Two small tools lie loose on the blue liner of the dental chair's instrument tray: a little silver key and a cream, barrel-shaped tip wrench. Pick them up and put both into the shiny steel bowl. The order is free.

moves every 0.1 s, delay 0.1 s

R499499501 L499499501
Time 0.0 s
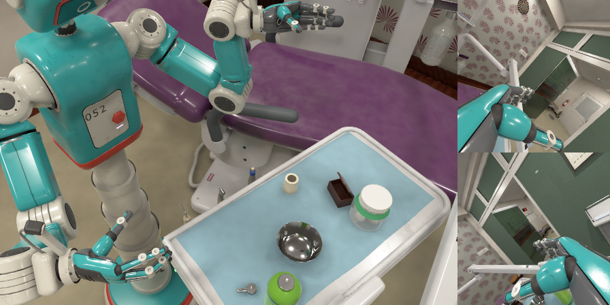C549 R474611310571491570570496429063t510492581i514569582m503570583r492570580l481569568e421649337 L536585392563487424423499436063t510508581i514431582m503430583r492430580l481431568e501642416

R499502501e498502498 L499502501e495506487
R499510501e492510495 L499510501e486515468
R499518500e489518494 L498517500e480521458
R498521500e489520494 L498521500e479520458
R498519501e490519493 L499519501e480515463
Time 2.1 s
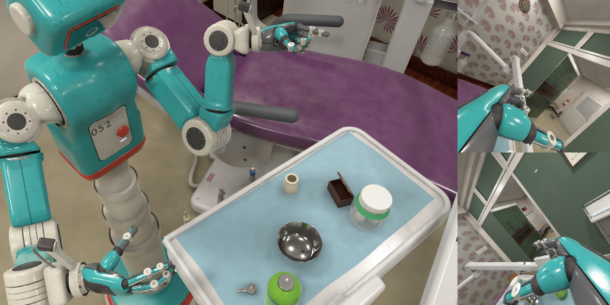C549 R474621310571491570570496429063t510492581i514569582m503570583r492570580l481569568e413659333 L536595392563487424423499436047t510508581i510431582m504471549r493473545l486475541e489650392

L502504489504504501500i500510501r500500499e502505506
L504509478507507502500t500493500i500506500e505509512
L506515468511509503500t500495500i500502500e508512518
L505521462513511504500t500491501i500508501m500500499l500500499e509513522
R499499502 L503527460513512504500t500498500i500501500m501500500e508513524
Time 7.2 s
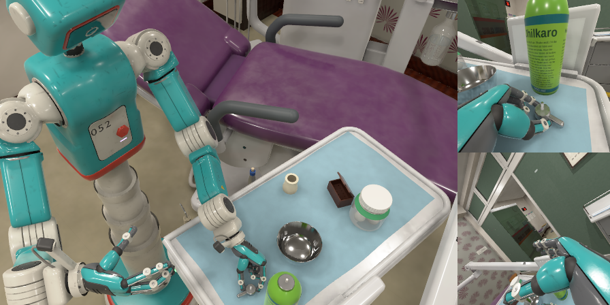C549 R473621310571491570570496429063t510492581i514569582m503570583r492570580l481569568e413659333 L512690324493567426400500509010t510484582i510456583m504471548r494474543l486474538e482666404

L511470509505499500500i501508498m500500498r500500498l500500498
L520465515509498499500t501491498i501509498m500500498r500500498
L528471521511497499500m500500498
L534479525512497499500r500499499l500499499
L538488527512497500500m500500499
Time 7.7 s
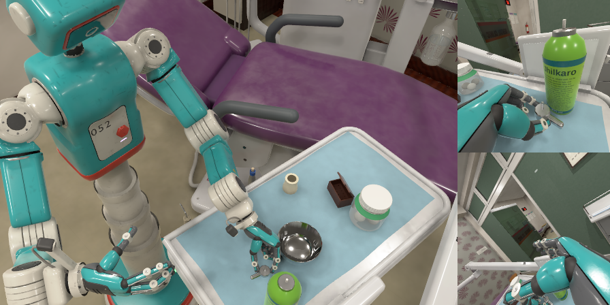C549 R474621310571491570570496429063t510492581i514569582m503570583r492570580l481569568e413659333 L522676331496577436400500506010t510484582i510457583m504471545r494474540l486474536e491660406

L538495527511497500500t501490498r500499499
L531500523509498499500
L522503517507498499500m500500499
L512502510i502510497
hold
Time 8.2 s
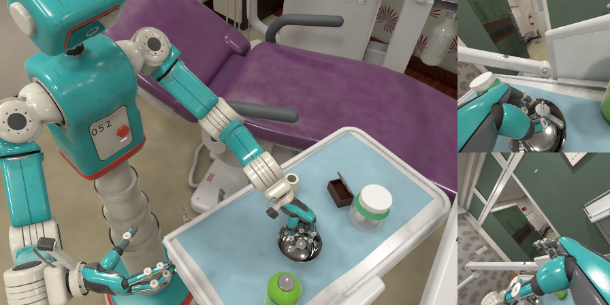C549 R474621310571491570570496429063t510492581i514569582m503570583r492570580l481569568e413659333 L538676342499586449400500502009t510483582i510457583m504471544r494472539l486473535e496656408

L500499502501500500500r500500499l500500499
Lt501489497
L499500502500500500500
hold
hold
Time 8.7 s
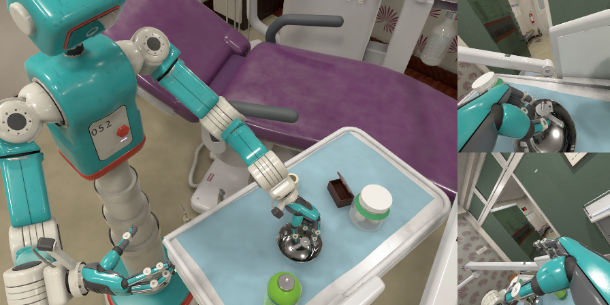C549 R474621310571491570570496429063t510492581i514569582m503570583r492570580l481569568e413659333 L539676342499587450400500502009t510483582i511457583m504471543r494473538l486473534e496655408

L498507501e501499499
L498516501
L500519502
L499516502t502491498i501509497
L499509502t500496499i500504499
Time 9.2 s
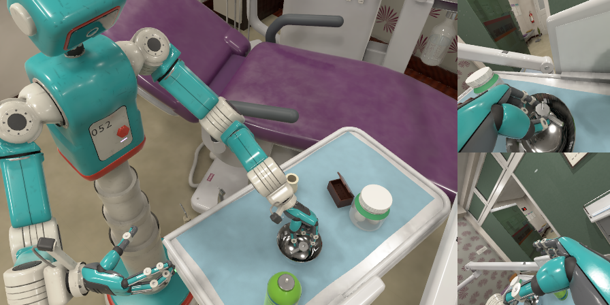C549 R474621310571491570570496429063t510492581i514569582m503570583r492570580l481569568e413659333 L539682342499587450400500502009t510483582i511457583m504471543r494473538l486473534e496657408

L499504502t500501500i500499500
Lt499503500i500497500
Lt500505500i501495500
Lt500505500i500494500m500500502r500500501l500501501
Lt500503500i500496500m500500504r500500502l500501502
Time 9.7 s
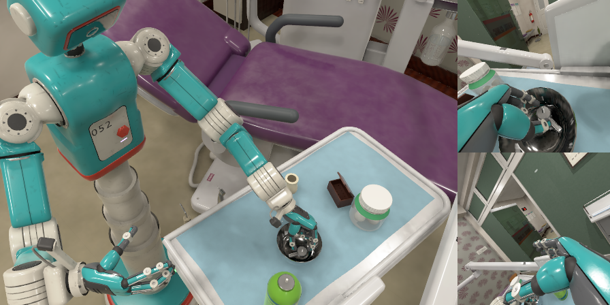C549 R474621310571491570570496429063t510492581i514569582m503570583r492570580l481569568e413659333 L539684342499587450400500502015t510487582i511452583m504471543r494473538l486473534e495657408

Lt500501500m500500504
Lm500500504
Lr500501503l501500503
L498499501r500501503
Lt500499500r500501503
